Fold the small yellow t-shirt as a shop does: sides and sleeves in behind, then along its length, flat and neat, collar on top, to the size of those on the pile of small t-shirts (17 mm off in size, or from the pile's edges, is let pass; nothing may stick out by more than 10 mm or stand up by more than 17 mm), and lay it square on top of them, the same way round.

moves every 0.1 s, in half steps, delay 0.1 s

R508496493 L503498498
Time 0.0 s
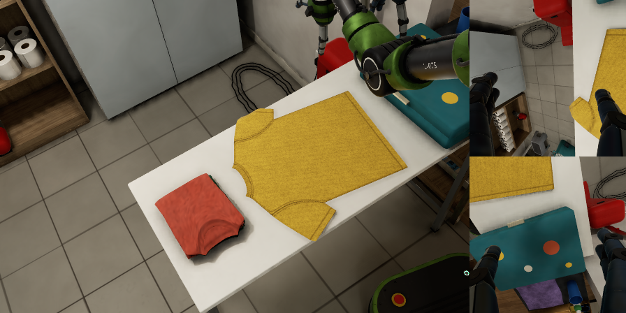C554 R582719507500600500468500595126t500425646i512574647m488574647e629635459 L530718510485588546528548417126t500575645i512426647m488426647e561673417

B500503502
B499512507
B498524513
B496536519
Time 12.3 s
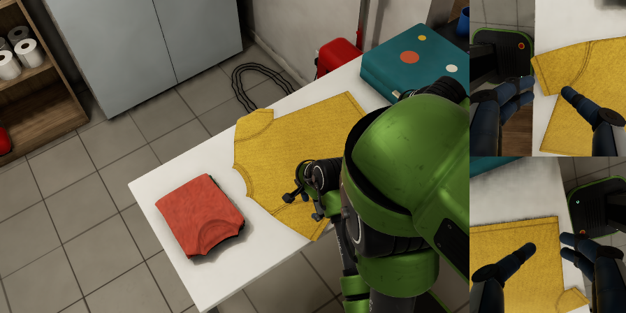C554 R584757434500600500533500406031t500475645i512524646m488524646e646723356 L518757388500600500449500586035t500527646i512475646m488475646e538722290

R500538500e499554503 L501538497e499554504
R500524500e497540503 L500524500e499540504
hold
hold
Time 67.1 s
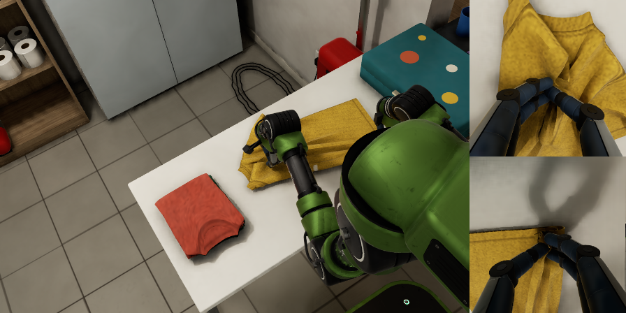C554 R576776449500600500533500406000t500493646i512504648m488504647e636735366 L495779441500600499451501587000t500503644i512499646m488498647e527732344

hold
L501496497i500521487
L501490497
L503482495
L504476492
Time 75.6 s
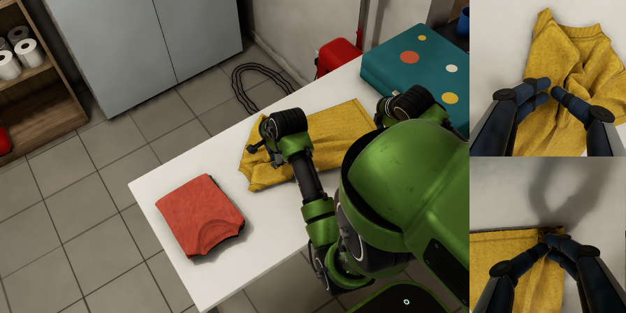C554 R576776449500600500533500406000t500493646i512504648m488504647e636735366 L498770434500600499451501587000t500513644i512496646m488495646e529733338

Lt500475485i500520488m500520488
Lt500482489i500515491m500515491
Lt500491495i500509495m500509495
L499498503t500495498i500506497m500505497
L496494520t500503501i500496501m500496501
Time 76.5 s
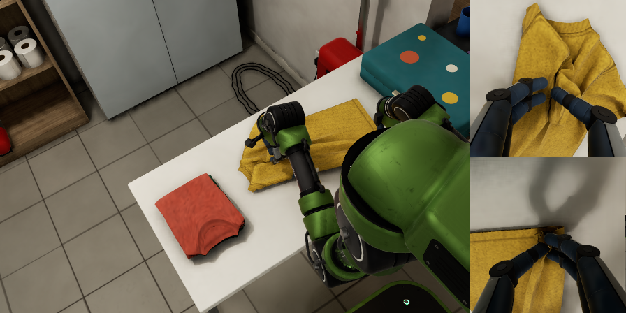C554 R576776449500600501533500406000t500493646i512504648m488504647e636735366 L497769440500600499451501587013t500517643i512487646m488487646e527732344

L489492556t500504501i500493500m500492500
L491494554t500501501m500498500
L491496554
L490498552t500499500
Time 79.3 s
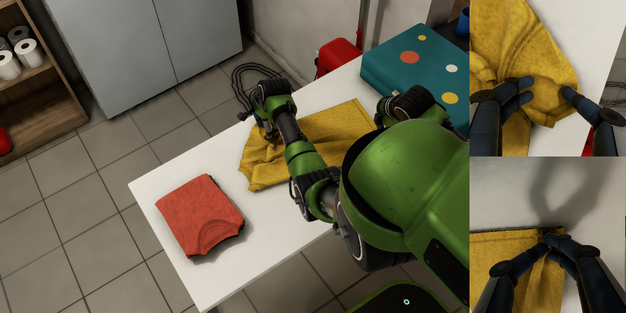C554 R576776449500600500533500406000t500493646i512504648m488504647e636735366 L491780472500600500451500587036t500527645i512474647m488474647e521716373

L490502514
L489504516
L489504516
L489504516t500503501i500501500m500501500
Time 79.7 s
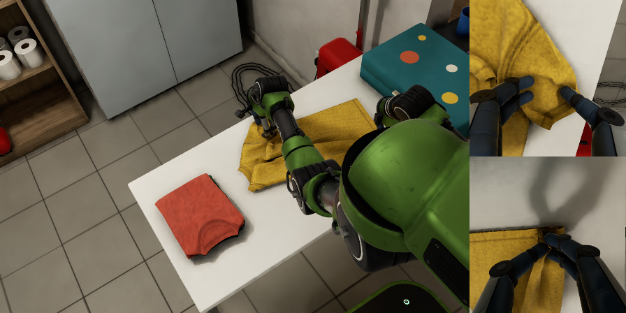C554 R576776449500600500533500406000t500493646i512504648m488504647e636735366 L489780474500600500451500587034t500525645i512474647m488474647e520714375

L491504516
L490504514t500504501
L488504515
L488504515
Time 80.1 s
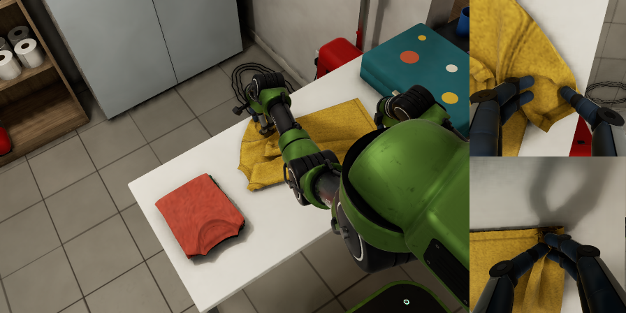C554 R576776449500600501533500406000t500493646i512504648m488504647e636735366 L487780477500600500451500587035t500526646i512474647m488474647e518711379

L489504516t500504500
L490504514t500504500
L491504511
L494502506t500504501
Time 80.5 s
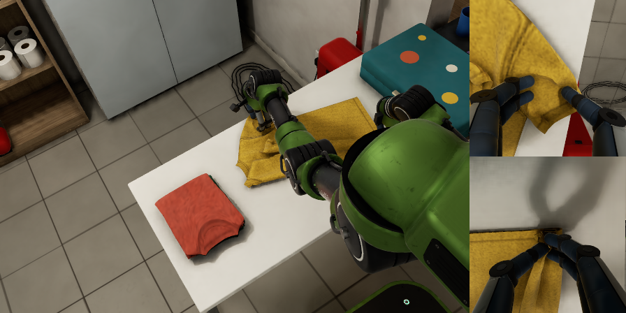C554 R576776449500600500533500406000t500493646i512504648m488504647e636735366 L486780480500600500451500587036t500527645i512474647m488474647e517706383

Lt500503501
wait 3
Lt500502501
hold
Lt500501501
L499504496
hold
L499504496t500499500i500502500m500502500
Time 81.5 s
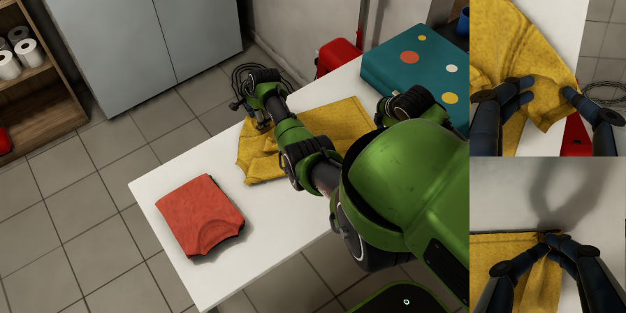C554 R576776449500600500533500406000t500493646i512504648m488504647e636735366 L485780482500600500451500587036t500527646i512474647m488474647e516705385

L499496496t500495498i500504499m500504499
L501488496t500489497i500508498m500508498
L502480493t500486496i500510498m500510498
L502474493t500491498i500506499m500506499
L503476491t500507502i500495501m500495501
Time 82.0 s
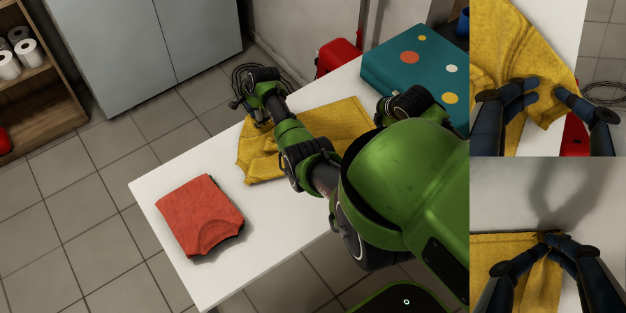C554 R576776449500600500533500406000t500493646i512504648m488504647e636735366 L485779481500600500451500587016t500515643i512482645m488483645e516705384

L503478491t500511503i500493502
L504484488
L506486485m500497501
L506488481
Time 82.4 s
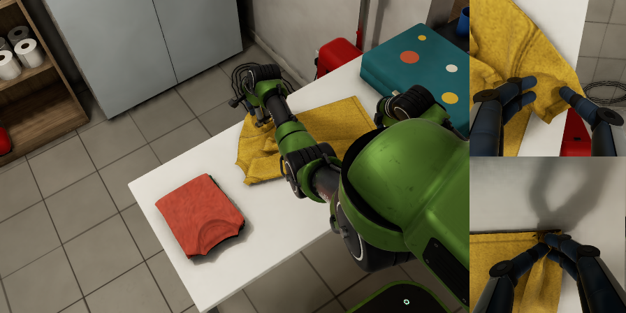C554 R576776449500600500533500406000t500493646i512504648m488504647e636735366 L485775480500600500451500587031t500524645i512477647m488477646e517708382

L509488478
L512490473
L515488468
L515490463
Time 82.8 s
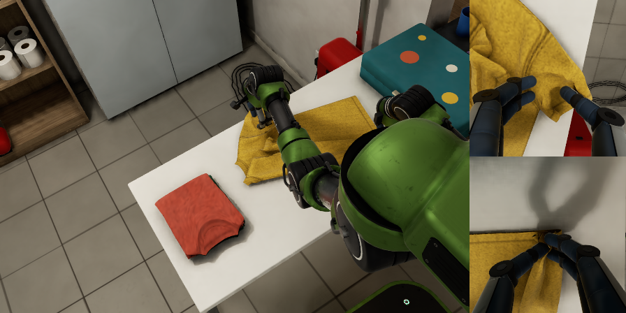C554 R576776449500600500533500406000t500493646i512504648m488504647e636735366 L487774476500600500451500587032t500525645i512477647m488476647e518712378

L516490461
L520494458
L520494453
L521496449
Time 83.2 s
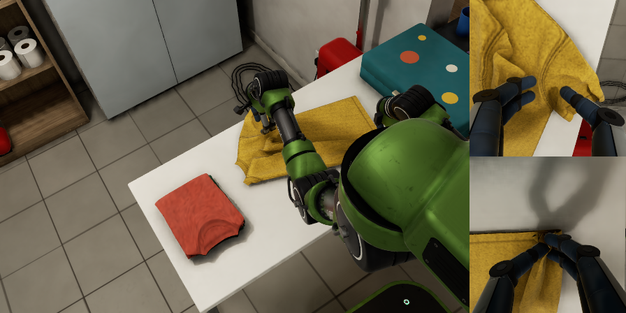C554 R576776449500600500533500406000t500493646i512504648m488504647e636735366 L490772470500600500451500587032t500525645i512477647m488476647e520717371

L521496449
L518498460
L509498478
L503498491
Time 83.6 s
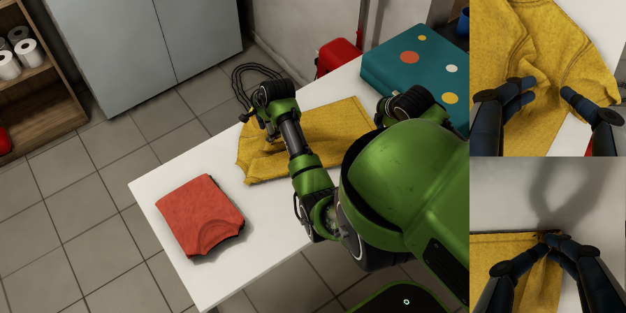C554 R576776449500600500533500406000t500493646i512504648m488504647e636735366 L493772462500600500451500587032t500525645i512477647m488476647e523723363

hold
hold
hold
L502508499t500496500i500504500m500505500
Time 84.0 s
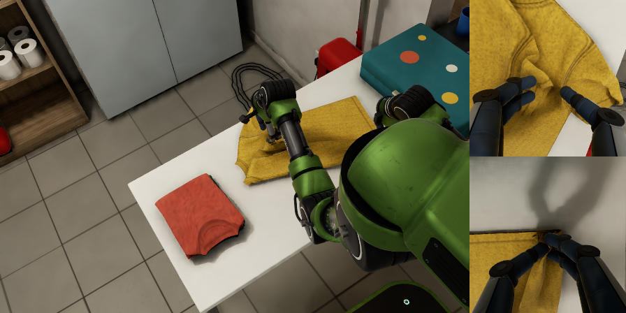C554 R576776449500600500533500406000t500493646i512504648m488504647e636735366 L493772462500600500451500587032t500525645i512477647m488476647e523723363

L504516501
L506524500t500498500i500501500m500501500
L509524501t500493498i500506498m500505498
L509520501t500498500i500501500m500501500
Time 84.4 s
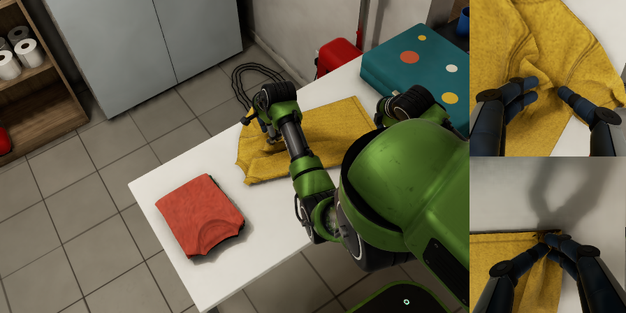C554 R576776449500600500533500406000t500493646i512504648m488504647e636735366 L494775462500600499451500587025t500522645i512480647m488479647e523723363

L509518501t500495499i500505499m500505499
L506514500t500502501i500499501m500499501
L504512501
L502510499
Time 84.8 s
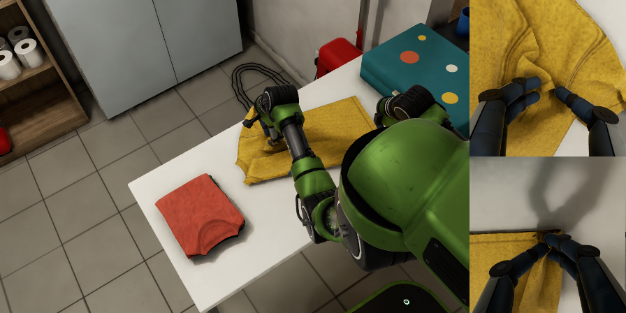C554 R576776449500600500533500406000t500493646i512504648m488504647e636735366 L495778462500600500451500587019t500519645i512482646m488482646e524723363

L502508499
L501506497
hold
hold
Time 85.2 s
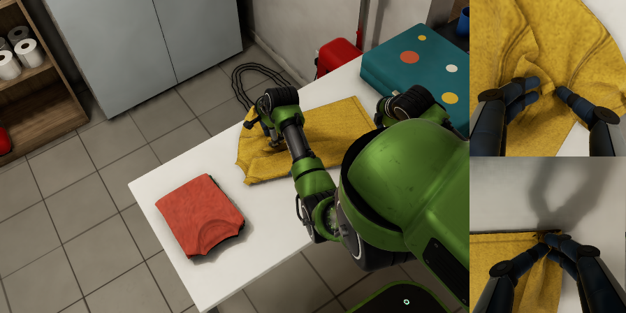C554 R576776449500600500533500406000t500493646i512504648m488504647e636735366 L495780462500600500451500587022t500520645i512481647m488481647e524723363

hold
Li500501500m500501500
L501500497t500496500i500505500m500505500
L503500495
L504500492t500495500i500505500m500505500
L506500492t500496500i500505500m500505500
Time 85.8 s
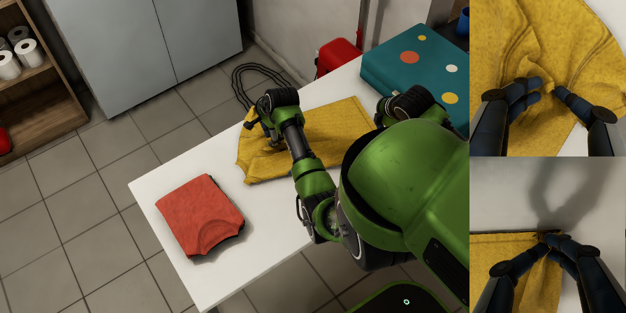C554 R576776449500600500533500406000t500493646i512504648m488504647e636735366 L495780462500600500451500587015t500517645i512485647m488485647e524723363

L506500492t500496500i500505500m500505500
L505500490t500495500i500505500m500505500
Li500505500m500505500
L504498492t500495500i500505500m500505500
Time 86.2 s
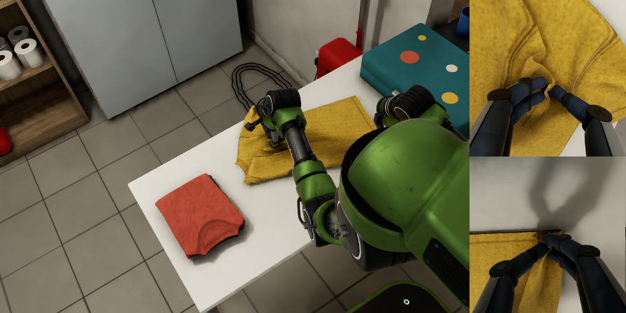C554 R576776449500600500533500406000t500493646i512504648m488504647e636735366 L496780461500600500451500587004t500512645i512491647m488490647e524724361

Lt500495500i500505500m500505500
L503500495t500495500i500506500m500506500
Lt500495500i500506500m500506500
Lt500494499i500506499
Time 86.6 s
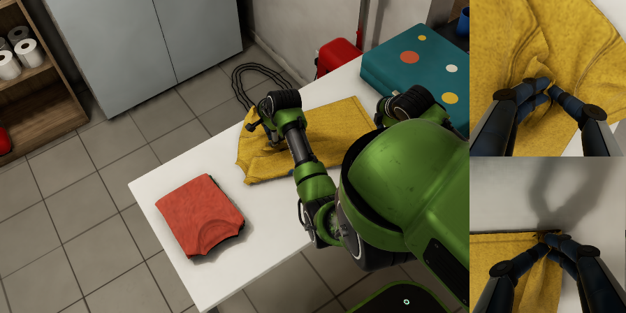C554 R576776449500600500533500406000t500493646i512504648m488504647e636735366 L497780460500600500451500587000t500509646i512494648m488495648e525725361

Lt500487494i500511495m500510495
Lt500475486i500521489m500520489
Lt500467478i500527484m500526484
Lt500468479m500525485
Lm500524486
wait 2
R501498497 L499492498
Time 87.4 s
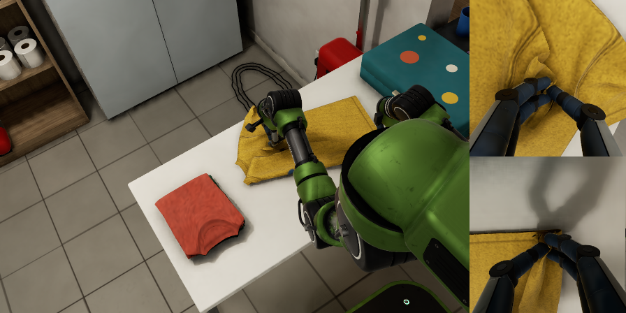C554 R576776449500600500533500406000t500493646i512504648m488504647e636735366 L497780460500600500451500587000t500507646i512496648m488498646e525725361

L499482496
R503496495 L498474494
R502494493 L500470494
R504494492 L501468491
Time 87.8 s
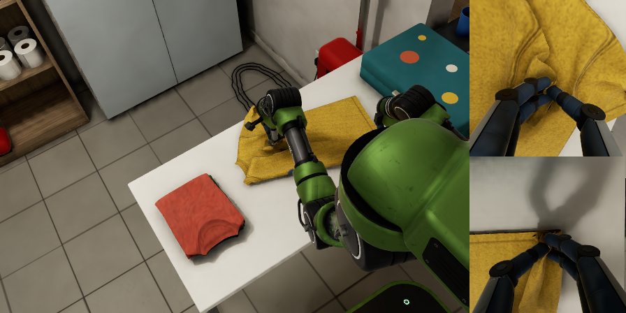C554 R577776449500600500533500406000t500493646i512504648m488504647e636735366 L496777460500600500451500587000t500507646i512496648m488499646e525725360

R504492492 L501466491
R504492492 L503466489
R503492491 L502464487
R503492491 L503464484
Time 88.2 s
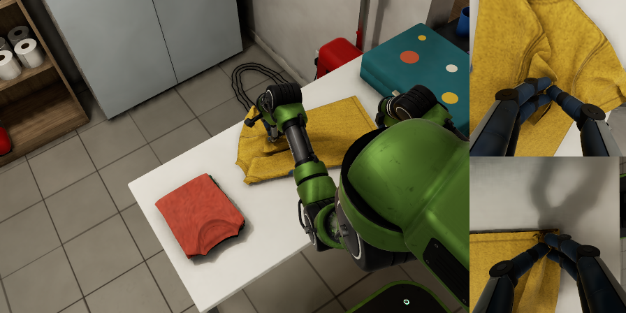C554 R577775448500600501533500406000t500493646i512504648m488504647e637735365 L497772458500600500451500587000t500507646i512496648m488499646e525725359

R503494491 L504462482
R503494491 L507460477
R503494491 L508460472
R503492491 L509458470
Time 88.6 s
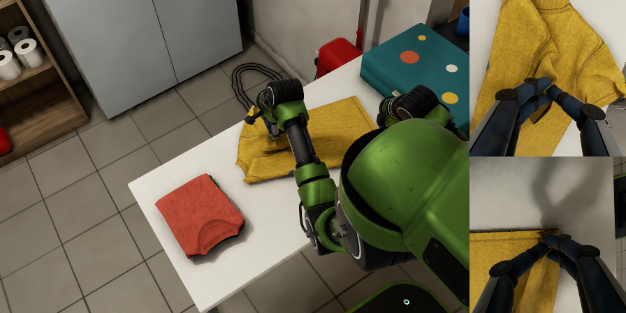C554 R577774447500600501533500406000t500493646i512504648m488504647e637735365 L497765455500600500451500587000t500507646i512496648m488499646e525726357

R504492492 L510458467
R504492492 L511456465
R504494492 L512456460
R502494493 L513454458
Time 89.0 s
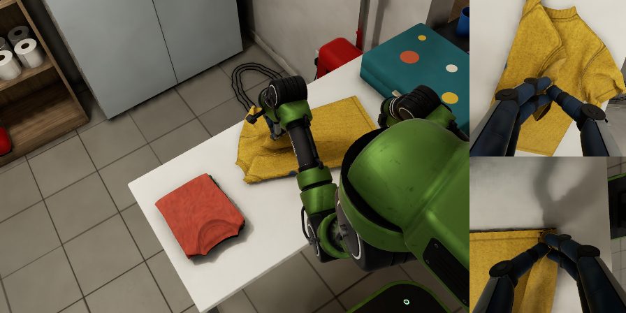C554 R578773445500600500533500406000t500493646i512504648m488504647e638735364 L499758450500600500451500587000t500507646i512496648m488499646e526728354

L514454460
L509466470
R501498497 L505482484
hold
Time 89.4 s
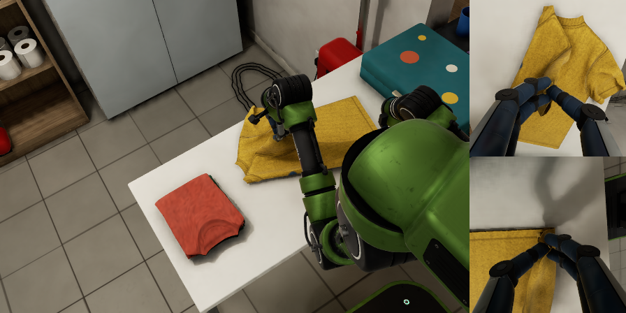C554 R578772445500600500533500406000t500493646i512504648m488504647e638735363 L501751444500600500451500587000t500507646i512496648m488499646e527729351

hold
hold
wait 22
R503494495 L506486481
R503490491 L513474462
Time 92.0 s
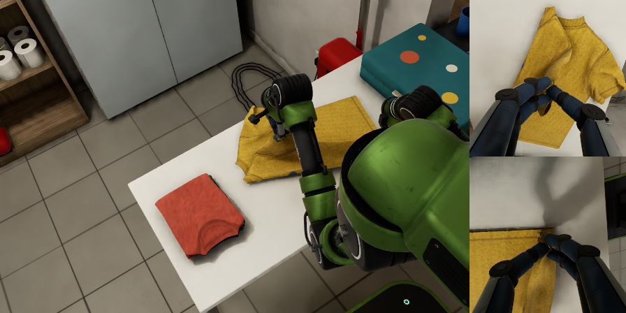C554 R578772445500600500533500406000t500493646i512504648m488504647e638735363 L501751443500600500451500587000t500507646i512496648m488499646e527729351

R504488488 L518466447
R506488485 L521466442
R506488485 L521470442
R506490485 L519476443
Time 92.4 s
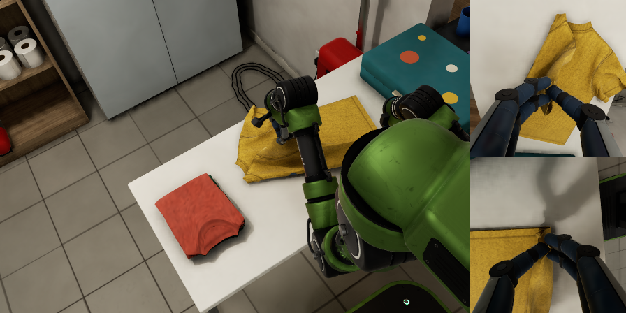C554 R579771443500600501533500406000t500493646i512504648m488504647e639734363 L503746436500600500451500587000t500507646i512496648m488499646e528731346

R504492486 L519482443
R506496485 L519488443
R506496485 L521494442500500500500
R507498483503500501500 L521500442503500501500
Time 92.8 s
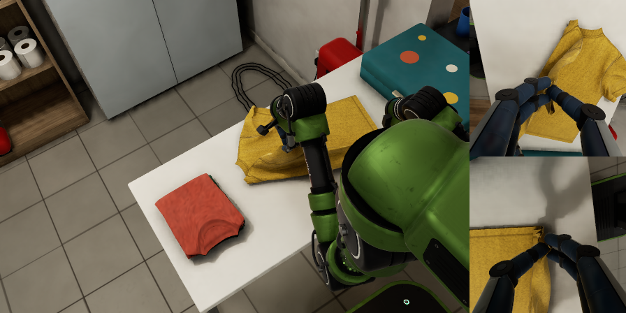C554 R580769441500600500533500406000t500493646i512504648m488504647e641734361 L507743427500600500451500587000t500507646i512496648m488499646e530733339

R507498483505500503500 L520504441
R509500482507500502500 L520508441503500501500
R509502482507500502500 L522510440
R508502480505500503500 L522514440503500501500
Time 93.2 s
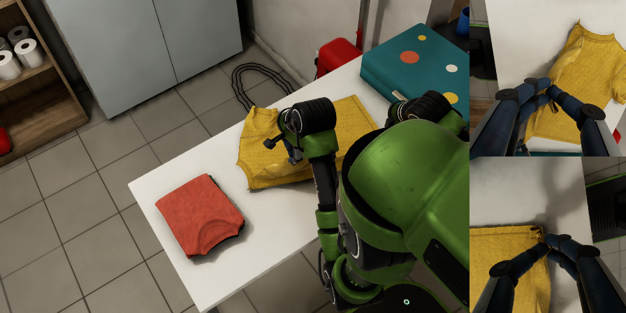C554 R581769439499600503533503406000t500493646i512504648m488504647e644733359 L510744417499600502451498587000t500507646i512496648m488499646e532735329

R508502480505500503500 L520516441
R508502480505500503500 L519518443503500501500
R509502482505500503500 L518516446503500501500
R509502482505500503500 L518516447503500501500
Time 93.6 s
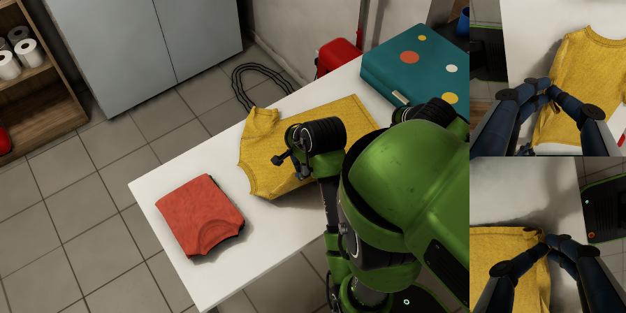C554 R582770436498600506533506406000t500493646i512504648m488504647e648732355 L513746407498600503451496587000t500507646i512496648m488499646e535736317

R507504483505500503500 L518516452
R507504483505500503500 L518518454503500501500
R507504483505500503500 L517520456
R508504485 L515520457
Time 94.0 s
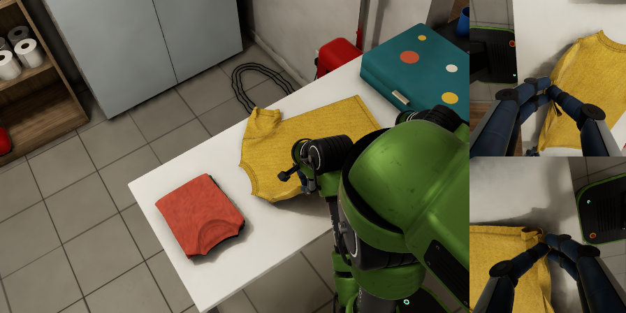C554 R583770433497600509533509406000t500493646i512504648m488504647e652731352 L516749399497600505451495587000t500507646i512496648m488499646e536735305

R508506485504500501500 L514520460502500499500
R506506485504500501500 L514522460
R506508485505500503500 L515524461503500501500
R506508485505500503500 L515524463
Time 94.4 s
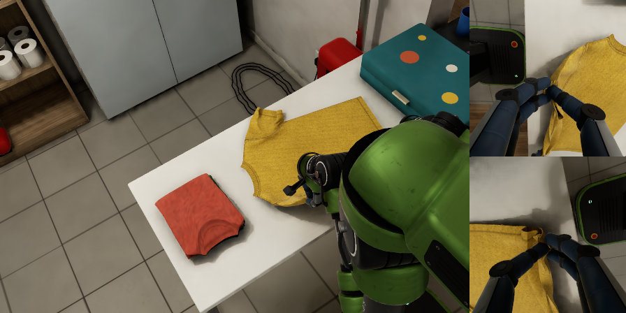C554 R584771431496599512533512406000t500493646i512504648m488504647e655729350 L519753392497600506451494587000t500507646i512496648m488499646e537733295

R506508487505500503500 L513526464503500501500
R506508487504500501500 L512526466
R506510487504500501500 L511528469
R504510488504500501500 L510526473502500499500
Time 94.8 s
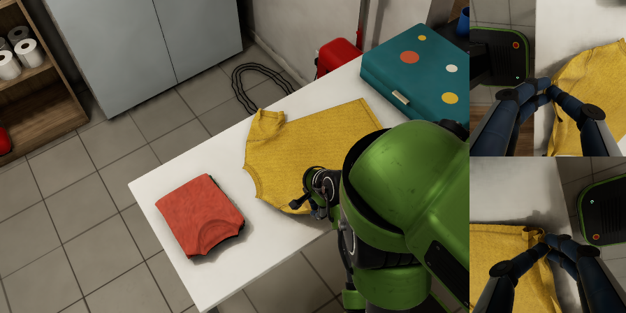C554 R585773428495599514533515407000t500493646i512504648m488504647e659727349 L521757386497600507451492587000t500507646i512496648m488499646e537730285

L508518480
R503504495503500501500 L505510490
hold
R500500500
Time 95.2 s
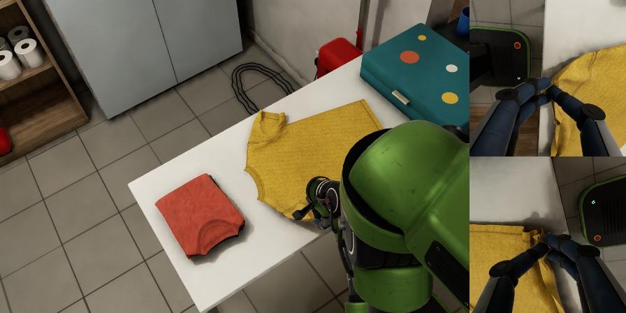C554 R586774427494598516533517407000t500493646i512504648m488504647e662726348 L522761382497600508451492587000t500507646i512496648m488499646e536727279

hold
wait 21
L497496505
R501498502497500499500 L496494512
R499498504 L492490520
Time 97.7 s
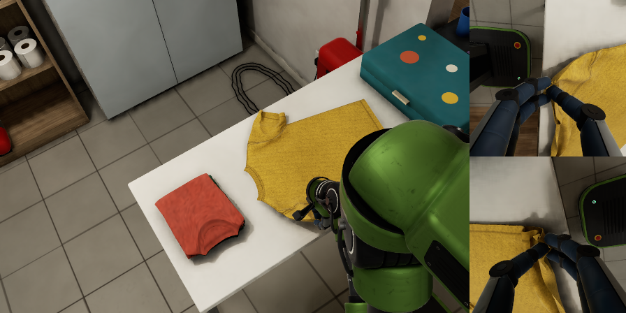C554 R586774427494598517532518407000t500493646i512504648m488504647e662726348 L522761382497600508451492587000t500507646i512496648m488499646e536727279

R498496507495500497500 L491486528498500501500
R497496509495500497500 L487482536496500499500
R497496511493500498500 L485478545
R497496511493500498500 L482476548497500499500
